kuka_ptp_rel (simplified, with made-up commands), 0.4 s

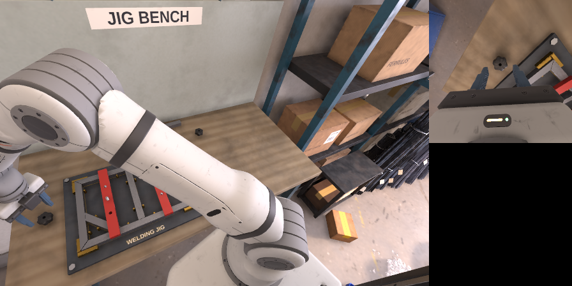R joints -40 49 86 -1 45 8, 533 390 49, 0 0 -100, 53 -85 1, 55. Torso joints 562. Base. Camera 57 222 671, 46 -51 -73, -65 -76 12

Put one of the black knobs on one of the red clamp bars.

PTP_REL {A1 -0.06, A2 2.90, A3 -0.34, A4 -0.02, A5 -2.59, A6 0.09}
